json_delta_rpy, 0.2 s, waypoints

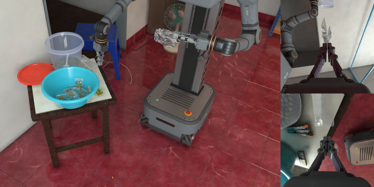R 350 -434 554, 7 -6 -100, -95 31 -9, 0. L 383 40 912, 15 -99 0, 99 15 0, 2. Camera 1461 429 1538, -67 -34 -66, -50 86 6

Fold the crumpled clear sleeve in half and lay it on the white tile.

{"right": {"position": {"x": 0.1, "y": 6.1, "z": 4.4}, "rotation": {"roll": 0.8, "pitch": -0.1, "yaw": 0.3}}, "left": {"position": {"x": -0.2, "y": -0.1, "z": 0.1}, "rotation": {"roll": -0.1, "pitch": 0.0, "yaw": 0.0}, "grip": 0.00}}
